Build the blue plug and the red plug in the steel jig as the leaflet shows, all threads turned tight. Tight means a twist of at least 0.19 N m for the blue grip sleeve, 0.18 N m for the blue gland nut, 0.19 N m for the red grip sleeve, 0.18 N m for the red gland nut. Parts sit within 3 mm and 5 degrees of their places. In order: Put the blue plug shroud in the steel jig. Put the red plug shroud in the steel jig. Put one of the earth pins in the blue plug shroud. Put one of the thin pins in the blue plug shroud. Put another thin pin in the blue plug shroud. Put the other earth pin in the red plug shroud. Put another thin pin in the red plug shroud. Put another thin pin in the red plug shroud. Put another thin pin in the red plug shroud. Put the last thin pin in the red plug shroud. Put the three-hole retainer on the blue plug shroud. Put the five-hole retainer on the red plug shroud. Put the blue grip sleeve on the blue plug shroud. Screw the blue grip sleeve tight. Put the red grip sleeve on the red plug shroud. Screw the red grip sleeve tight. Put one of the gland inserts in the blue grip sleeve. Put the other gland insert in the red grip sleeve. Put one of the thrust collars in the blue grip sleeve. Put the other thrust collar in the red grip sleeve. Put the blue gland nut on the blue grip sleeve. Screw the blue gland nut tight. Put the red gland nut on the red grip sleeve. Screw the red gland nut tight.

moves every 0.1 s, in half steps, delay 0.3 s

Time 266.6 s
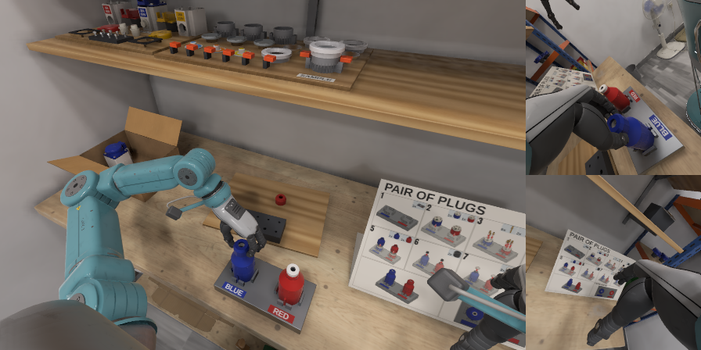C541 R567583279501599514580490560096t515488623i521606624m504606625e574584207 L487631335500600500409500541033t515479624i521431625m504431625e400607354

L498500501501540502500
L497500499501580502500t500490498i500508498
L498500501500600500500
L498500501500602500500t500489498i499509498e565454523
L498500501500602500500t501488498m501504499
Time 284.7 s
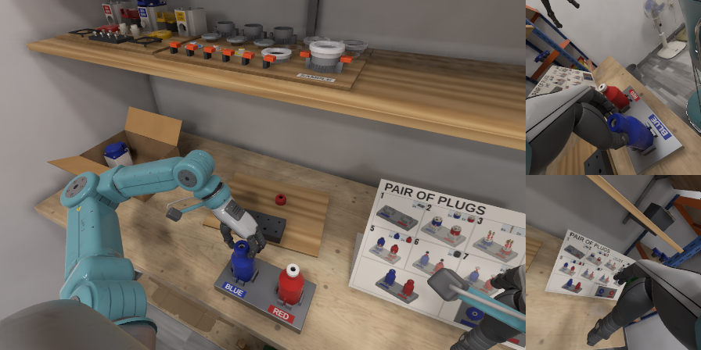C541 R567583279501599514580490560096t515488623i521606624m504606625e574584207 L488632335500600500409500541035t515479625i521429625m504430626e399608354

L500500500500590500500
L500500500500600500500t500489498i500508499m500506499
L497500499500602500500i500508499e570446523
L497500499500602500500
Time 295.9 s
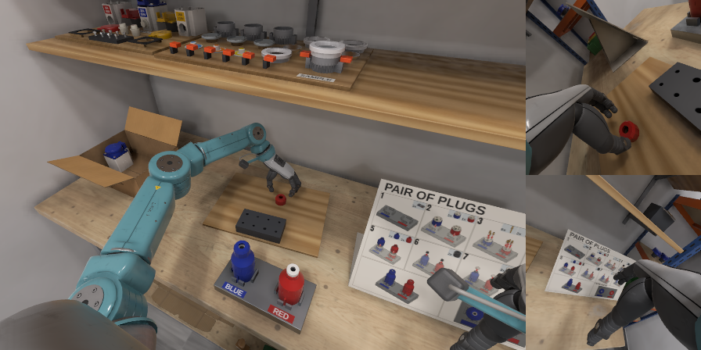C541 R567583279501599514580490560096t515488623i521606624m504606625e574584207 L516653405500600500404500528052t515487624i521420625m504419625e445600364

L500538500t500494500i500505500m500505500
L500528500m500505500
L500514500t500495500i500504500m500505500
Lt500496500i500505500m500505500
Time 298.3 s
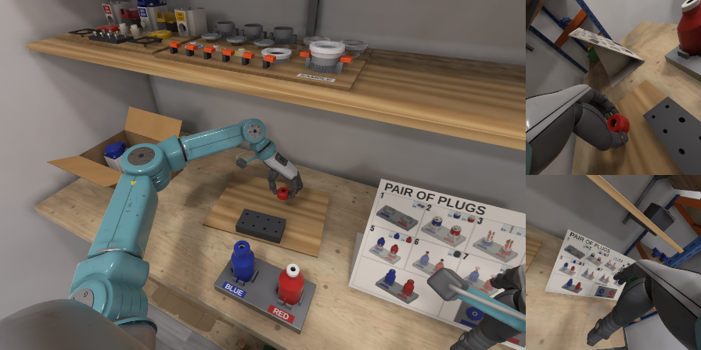C541 R567583279501599514580490560096t515488623i521606624m504606625e574584207 L516637385500600501404500527032t515477624i521429625m504430625e430593363

L503474385
L501474386
L502474387
L504476386e506476495
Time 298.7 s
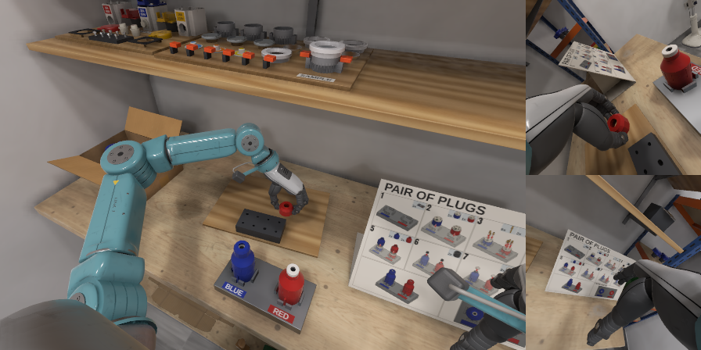C541 R567583279501599514580490560096t515488623i521606624m504606625e574584207 L516630361500600500404500527032t515477624i521429625m504430625e423591361

L504478386e513468494
L503482394e517466494
L502488405e521468494
L500500428
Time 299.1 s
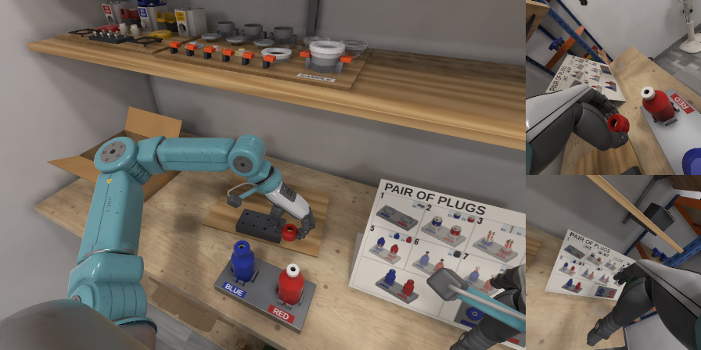C541 R567583279501599514580490560096t515488623i521606624m504606625e574584208 L516625337500600500404500527032t515477624i521429625m504430625e424586360

L501510457
L501514479
hold
hold
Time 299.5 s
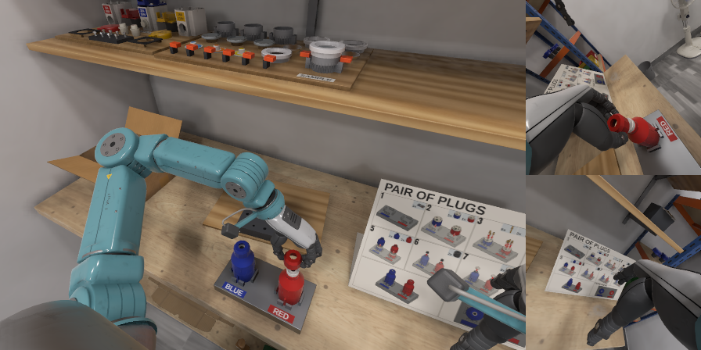C541 R567583279501599514580490560096t515488623i521606624m504606625e574584207 L516625321500600500404500527032t515477624i521429625m504430625e428581359

hold
hold
hold
hold
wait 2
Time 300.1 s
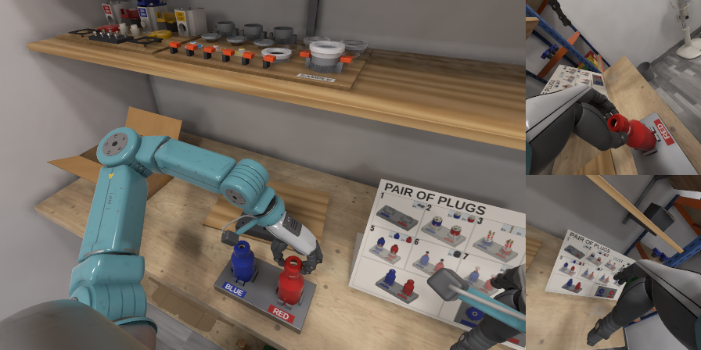C541 R567583279501599514580490560096t515488623i521606624m504606625e574584207 L516626321500600500404500527032t515477624i521429625m504430625e428581359

hold
L500502500
L500504500
L500506500
L500508500
L500508500
L500506500
L500508500
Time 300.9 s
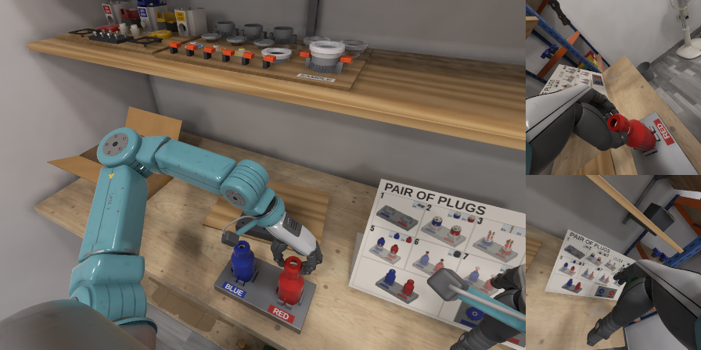C541 R567583279501599514580490560096t515488623i521606624m504606625e574584207 L516627321500600500404500527032t515477624i521429625m504430625e428582359

L500510500
L500512500
L500512500
L500512500
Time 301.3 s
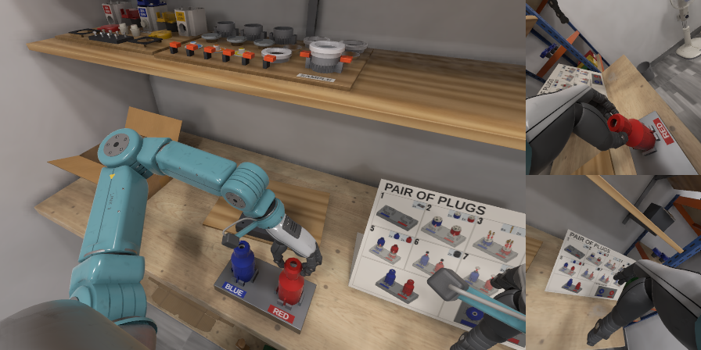C541 R567583279501599514580490560096t515488623i521606624m504606625e574584207 L516628321500600500404500527032t515477624i521429625m504430625e428583360

L500508500
hold
hold
L498504501501538502500
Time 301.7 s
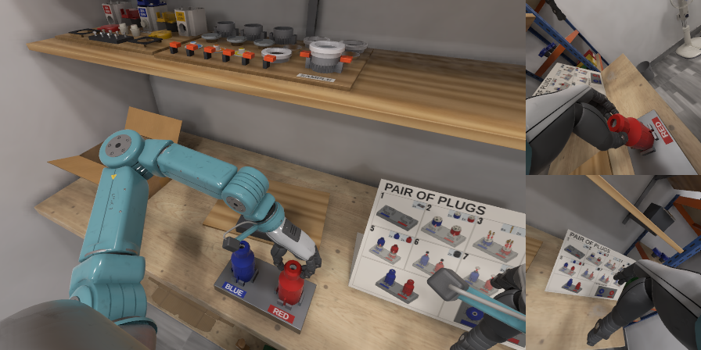C541 R567583279501599514580490560096t515488623i521606624m504606625e574584207 L516631321500600500404500527032t515477624i521429625m504430625e428583360

L498504501501578502500t501487497i500509498m500505499
L498504501500598500500i500508498
L498504501500602500500t501488498m500504499
L498504501500602500500
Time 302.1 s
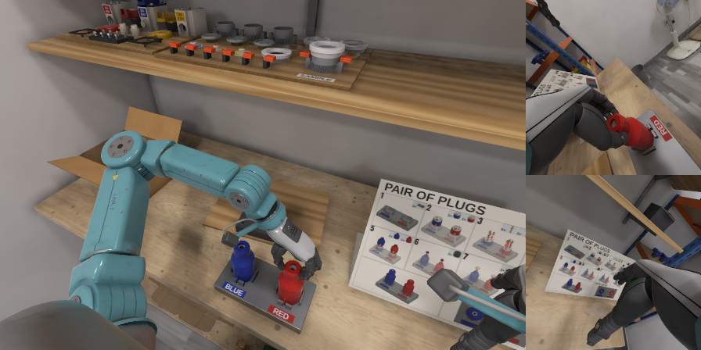C541 R567583279501599515580490560096t515488623i521606624m504606625e574584207 L516631321500600500414500551032t515477624i521429625m504430625e430586361

L500504500500604500500
L500504500501604502500e591506495
L498504501501604502500t500491498i500506499m500503499
L498504501501602502500t500496500i500502500m500501500e593498480
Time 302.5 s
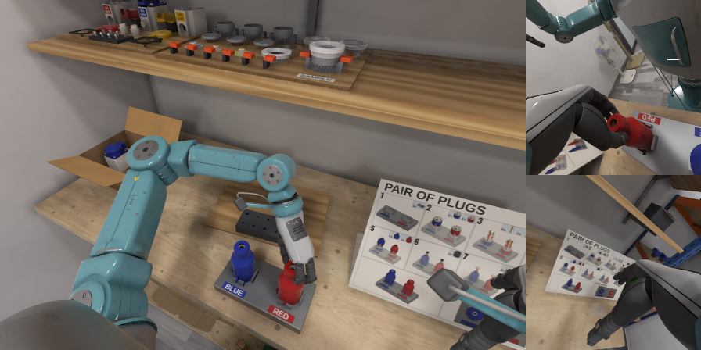C541 R567583279501599514580490560096t515488623i521606624m504606625e574584207 L516631321501600500470500595033t515478624i521429625m504430625e444589362

L501504502499598503500t500501500i500499500m500499500
L501502502499566503500t500501500i500499500
L500502500500522500500t500501500i500498500m500498500
L497500499502468499500t500502500i500498500m500497500e473496509
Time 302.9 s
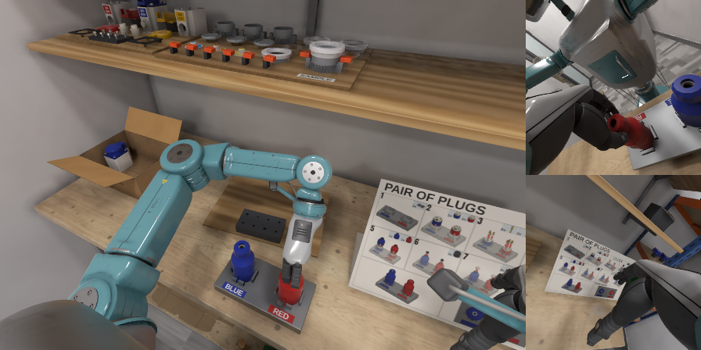C541 R567583279501599514580490560096t515488623i521606624m504606625e574584207 L516631321500600500540500592035t515479625i521429625m504430625e462589358

L497500499500424500500t500505500i500495500m500494500
L500500500500402500500t500505500m500494500e414498521
L500500500500398500500
L499498498500396500500e406490509
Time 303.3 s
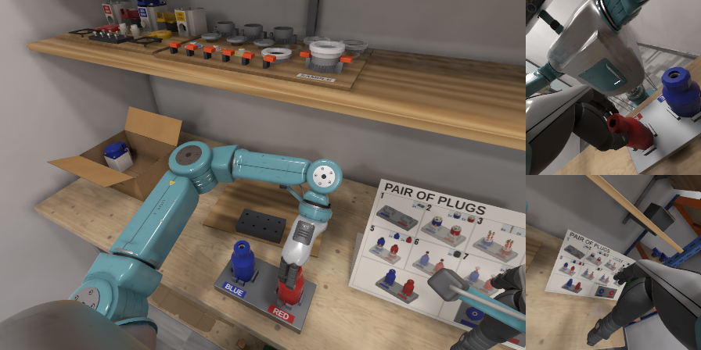C541 R567583279501599514580490560096t515488623i521606624m504606625e574584208 L516631321500600500526500596041t515482625i521425625m504426625e459590360

L499500498499396498500i500499500
L502500499499396498500
L502500499499396498500
L502498499497400499500e448482490
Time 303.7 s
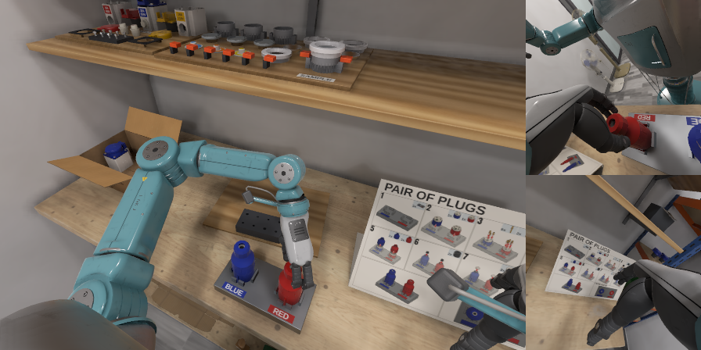C541 R567583279501599515580490560096t515488623i521606624m504606625e574584207 L516631321500600501453499588048t515485625i521422625m504422625e440588362

L501498497497404499500
L502500499498404501500
L502500499500404500500
L503498501500402500500e534446483
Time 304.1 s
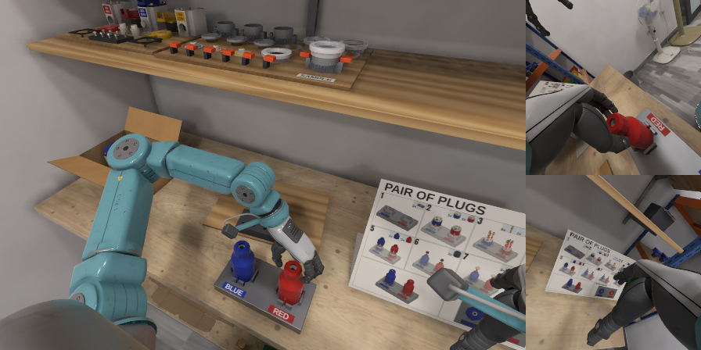C541 R567583279501599514580490560096t515488623i521606624m504606625e574584207 L516631321500600500406500535048t515485625i521422625m504422625e429585361

L503498501500398500500
L503500501500396500500
L503500501499396498500e589424454
L503500501499396498500t500494500i500505500m500505500
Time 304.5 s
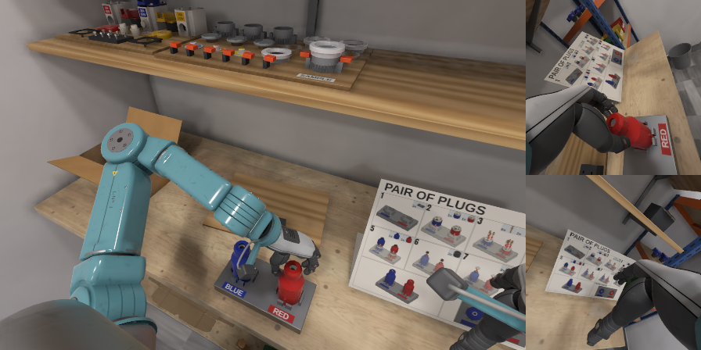C541 R566583279501599514580490560096t515488623i521606624m504606625e574584208 L516631321499600500406499466048t515485625i521422625m504422625e435575357

L500498500502394499500
L500500500502418499500i500505500m500505500
L502500499500460500500t500495500i500504500m500505500
L500500500500512500500t500495500i500504500m500505500
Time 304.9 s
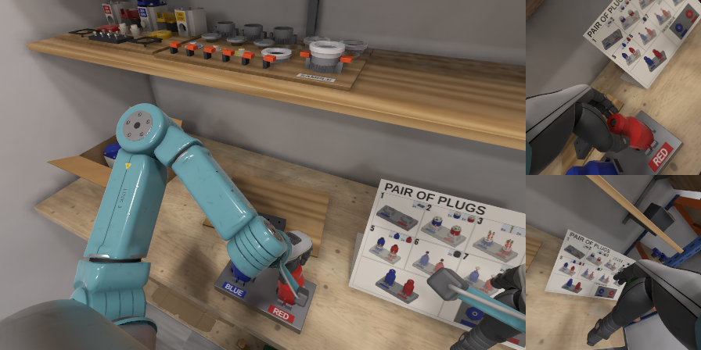C541 R567583279501599514580490560096t515488623i521606624m504606625e574584207 L517631321500600500455500411041t515481625i521425625m504425625e454561346

L500500500500562500500t500501500i500504500m500505500e446520531
L500500500498592501500t500497499i500501500m501500500
L497500499498602501500t500492498i500503499m500500499
L497502499499604498500t501486497i499506498m500501499e402570549
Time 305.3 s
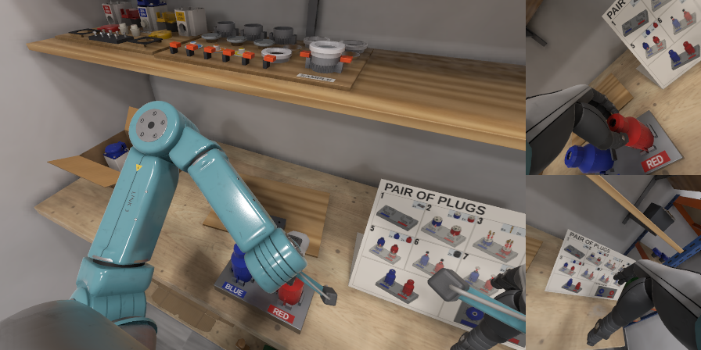C541 R567583279501599514580490560096t515488623i521606624m504606625e574584207 L517631321500600500453500412035t515479625i521429625m504430625e454561347

L497502499499604498500i499508498m500503499
L499500498500602500500t500489498
L500500500500600500500
L501500502500598500500
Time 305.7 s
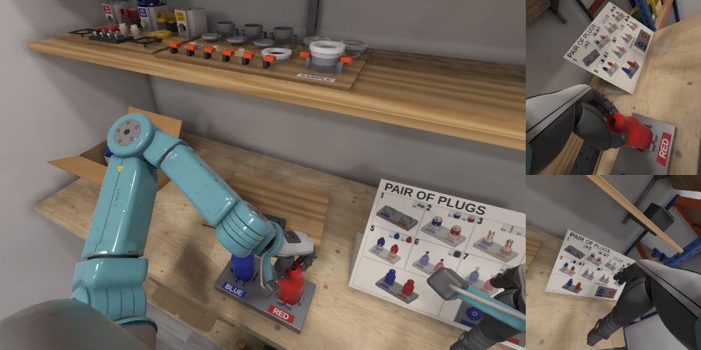C541 R567583279501599515580490560096t515488623i521606624m504606625e574584207 L516631320500600499406500467033t515477624i521428625m504430625e435575357

L499500503502596499500e499550516
L498500501502596499500
L498500501500600500500
L500500500500604500500
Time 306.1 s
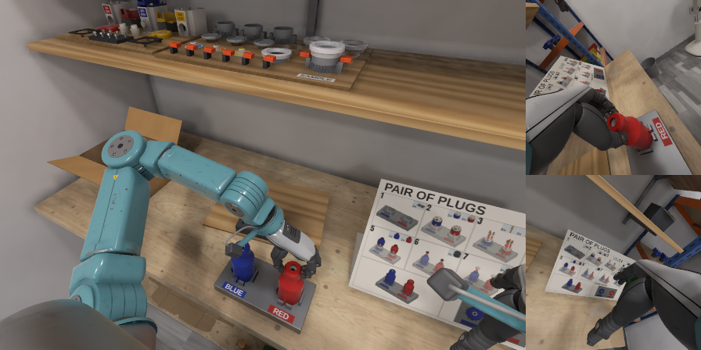C541 R567583279501599514580490560096t515488623i521606624m504606625e574584207 L516631321500600500407500536033t515477624i521428625m504430625e429587361

L500500500500604500500
L500500500500604500500
L500500500500606500500
L500500500500606500500t500493498i500506499e591500486
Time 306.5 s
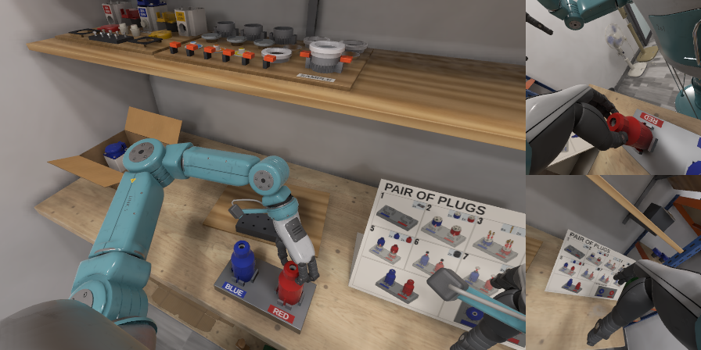C541 R567583279501599514580490560096t515488623i521606624m504606625e574584207 L516631321499600500454500589033t515477624i521428625m504430625e440591363

L500500500500604500500t500498500i500502500m500501500
L500500500502594499500t500501500i500499500m500499500e580494476
L500500500502558499500t500501500i500498500m500498500
L498500501500510500500t500501500i500498500m500497500
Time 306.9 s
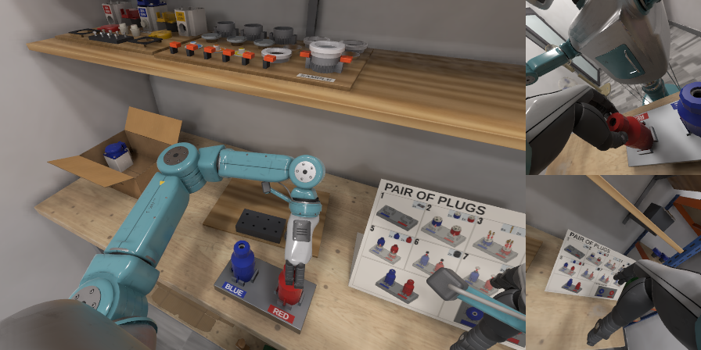C541 R567583279501599514580490560096t515488623i521606624m504606625e574584208 L516631321500600500528501596034t515478624i521428625m504430625e459592360

L498500501500456500500t500502500i500497500m500497500
L498500501502418499500t500505500i500495500m500495500e432498521
L498500501500400500500t500505500i500497500m500495500
L499500498500396500500
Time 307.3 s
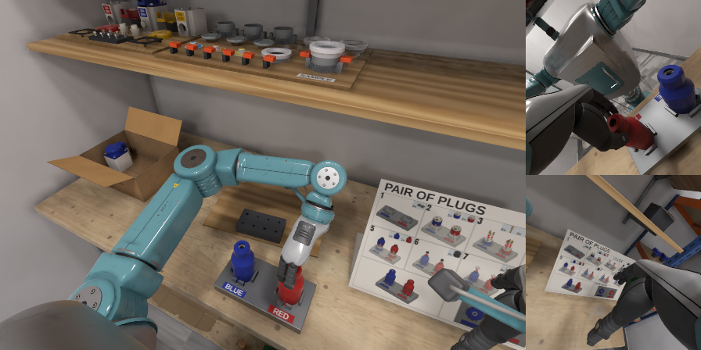C541 R567583279501599514580490560096t515488623i521606624m504606625e574584207 L516631321500600500539500592039t515480624i521425625m504427625e462592359

L499500498500396500500e408494508
L499500498500396500500
L500500500499396498500i500499500
L502500499499398498500
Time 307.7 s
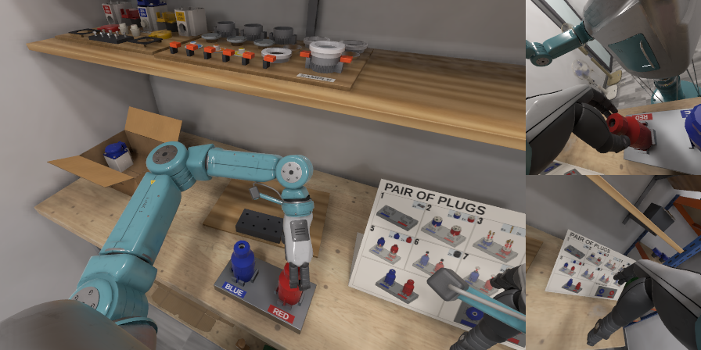C541 R567583279501599514580490560096t515488623i521606624m504606625e574584207 L516632321499600501467499594047t515485624i521422625m504422625e444592363

L502498499497400499500e455484491
L501498497497404499500
L502500499500404500500
L502500499500404500500e520460490
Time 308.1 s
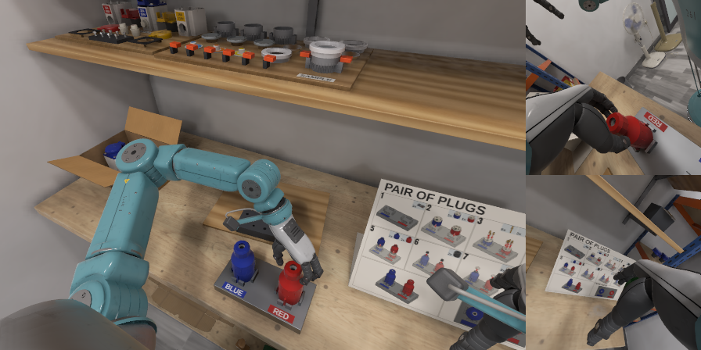C541 R567583279501599514580490560096t515488623i521606624m504606625e574584207 L516632321500600500412500548048t515485624i521422625m504422625e431589362

L503500501500402500500
L503498501499398498500e564438479
L503498501499396498500
L503500501500396500500t500499500i500501500m500501500e596430459
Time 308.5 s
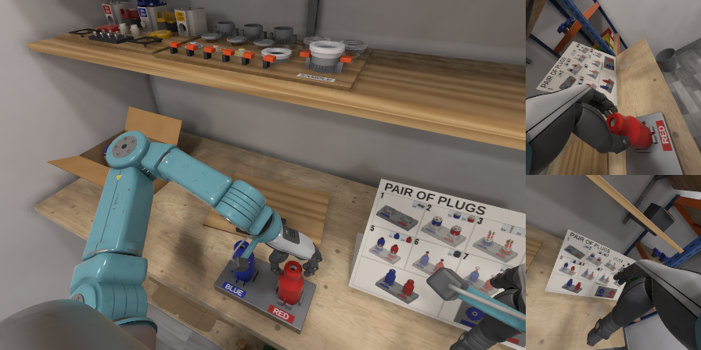C541 R566583279501599514580490560096t515488623i521606624m504606625e574584207 L516632321499600500402499481048t515485624i521422625m504422625e433582360

L503500501500394500500t500495500i500505500m500505500
L502500499500396500500
L502498499500426500500t500495500i500505500m500505500e567468460
L500500500500466500500t500496500i500505500m500505500
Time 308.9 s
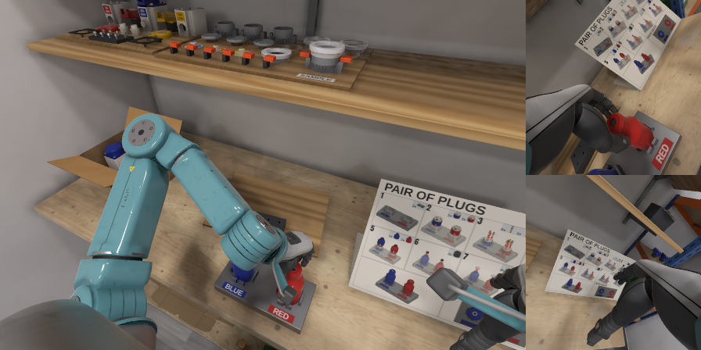C541 R567583279501599514580490560096t515488623i521606624m504606625e574584208 L517631321500600500442500419045t515484624i521423625m504423625e452568352

Lt500496500i500504500m500505500
Lt500501500i500502500m500505500
Lt500499500i500501500m501500500
Lt500493499i500503499m500500499
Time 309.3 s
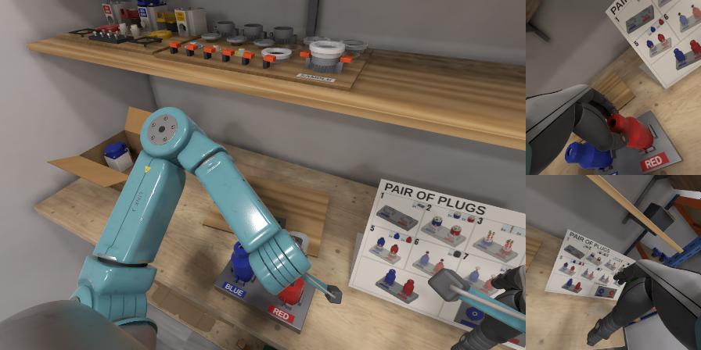C541 R567583279501599514580490560096t515488623i521606624m504606625e574584207 L517631321500600500472500404035t515480625i521429625m504430625e460564347

Lt501488498i500506499m500502499
Lt501488498i500507499m500504499
L500500500500530500500t501488498i500508499
L500500500500570500500m500505499
L497502499500596500500e411546549
L497502499500604500500i499508498
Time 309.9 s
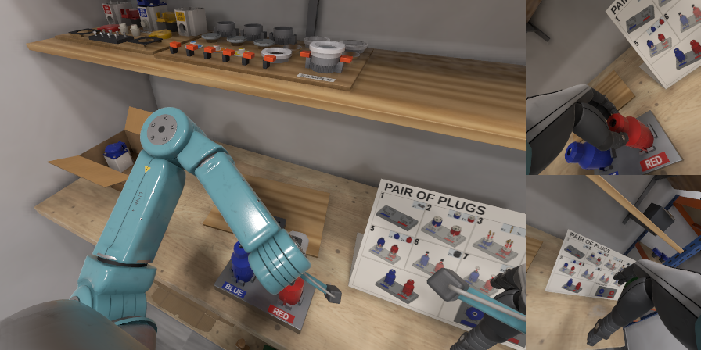C541 R567583279501599514580490560096t515488623i521606624m504606625e574584207 L517631321500600500470500405033t516478624i521429625m504430625e459565348

L499502498500604500500
L499502498498604501500e413570532
L497502499498602501500
L498502501500598500500
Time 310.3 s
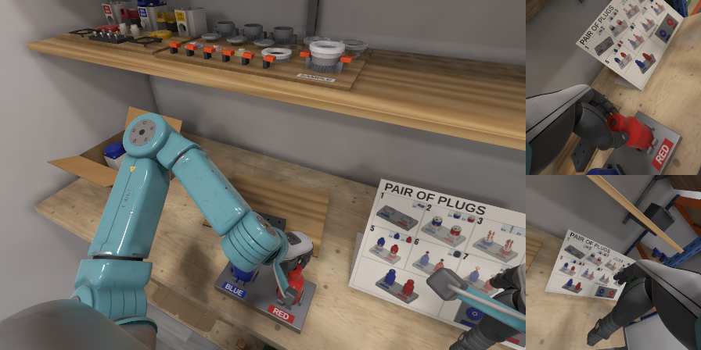C541 R567583279501599515580490560096t515488623i521606624m504606625e574584208 L517631321500600500416500445033t516478624i521430625m504431625e440577358

L498502501500596500500e475534508
L498502501500596500500
L498502501500596500500e523534511
L499502503500600500500t499488497m501503499
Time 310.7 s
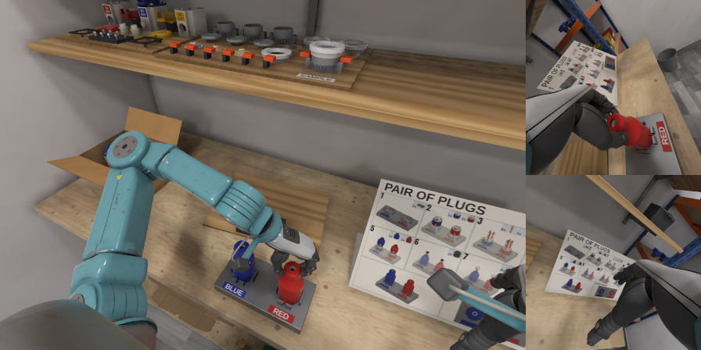C541 R567583279501599515580490560096t515488623i521606624m504606625e574584207 L516631321500600500401500514033t516478624i521430625m504431625e430587361

L499502503500604500500
L498500501500606500500e575504503
L499500498500606500500
L500500500500606500500
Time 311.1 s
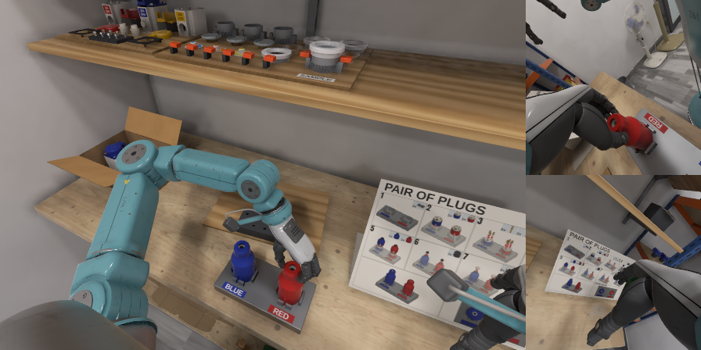C541 R567583279501599514580490560096t515488623i521606624m504606625e574584208 L516631321500600500433500575033t516478624i521429625m504431625e437593363

L501502502502604499500t500493499i500505499m500503499e595500484
L501500502502604499500t500499500i500501500m500501500
L500500500500588500500t500501500i500499500m500499500e573492477
L500500500500550500500t500501500i500498500m500498500
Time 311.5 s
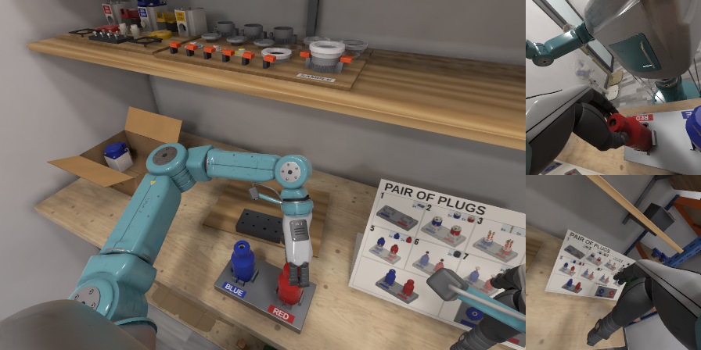C541 R567583279501599514580490560096t515488623i521606624m504606625e574584207 L516632321500600499504501600033t515478624i521429625m504430625e456594361

L498500501503500501500t500501500i500498500m500497500
L498500501503448501500t500502500i500497500m500497500
L498500501500412500500t500506500i500495500m500494500
L500500500500398500500e408498521
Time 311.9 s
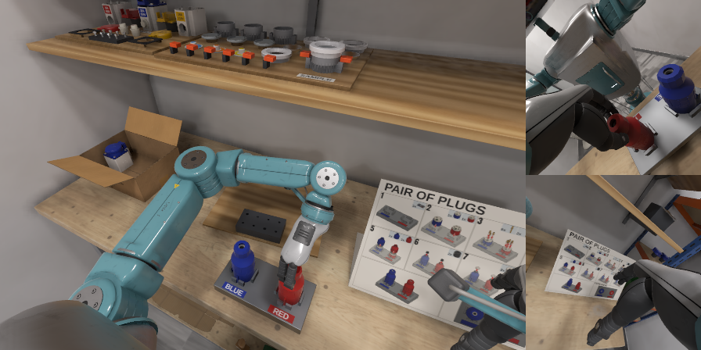C541 R567583279501599514580490560096t515488623i521606624m504606625e574584208 L516632321500600499550501586037t515480624i521427625m504429625e465593358

L499500498500396500500t500503500i500497500m500496500
L501500497500396500500
L500500500499396498500
L500500500499396498500e422490496
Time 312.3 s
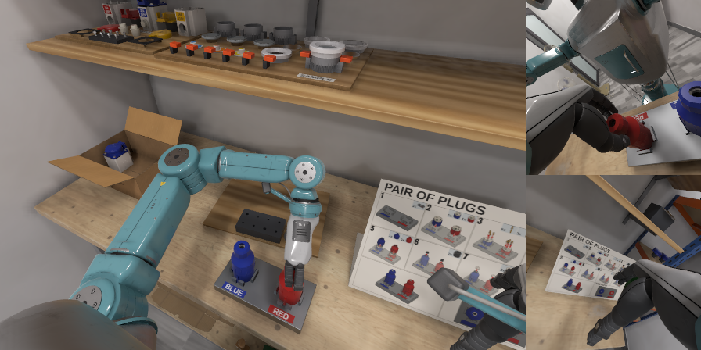C541 R567583279501599514580490560096t515488623i521606624m504606625e574584208 L516632321499600501491499600047t515485624i521423626m504423625e448593362

L499500498499396498500
L501498497500398500500
L502498499498400501500
L502500499497400499500
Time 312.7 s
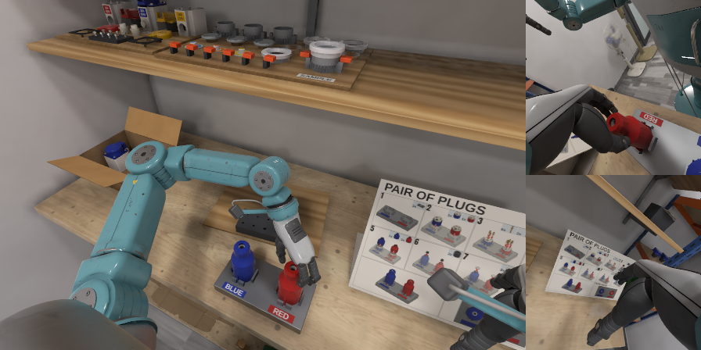C541 R567583279501599514580490560096t515488623i521606624m504606625e574584208 L516632321500600501425499567048t515485624i521422626m504422625e432591363

L502500499499400498500e526456489
L503500501500398500500
L504498500500396500500
L504500500499394498500e592434470
